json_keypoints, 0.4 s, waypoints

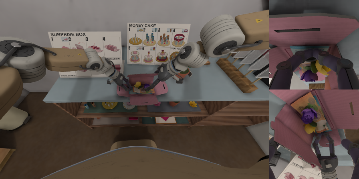R 430 -118 970, 35 38 -86, -84 53 -11, 113, tips 0 -70 144, 0 60 147. L 484 4 848, 1 -55 -83, 100 1 1, 0, tips 0 4 144, 0 -6 145. Base. Head -3 53. Camera 98 -5 1336, 60 -3 -80, -6 -100 0
{"right": {"points": [387.5, -162.9, 1073.0, 486.0, -153.0, 977.9, 373.9, -82.1, 962.8], "thumb": [0.0, -70.3, 144.1], "index": [0.0, 59.8, 146.9]}, "left": {"points": [483.0, 69.7, 948.2, 494.0, 3.7, 848.1, 474.0, 3.6, 848.0], "thumb": [0.0, 3.7, 144.5], "index": [0.0, -5.9, 145.5]}, "base": [0.0, 0.0, 0.000], "head": [-0.058, 0.918]}

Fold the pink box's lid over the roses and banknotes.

{"right": {"points": [329.3, -160.4, 1022.1, 437.9, -148.8, 941.3, 327.0, -103.0, 899.0], "thumb": [0.0, -62.7, 145.7], "index": [0.0, 60.3, 146.8]}, "left": {"points": [481.9, 69.6, 943.3, 492.4, 4.3, 842.8, 472.4, 4.1, 842.7], "thumb": [0.0, -19.8, 130.1], "index": [0.0, 29.3, 121.2]}, "base": [-0.1, -0.2, 0.000]}
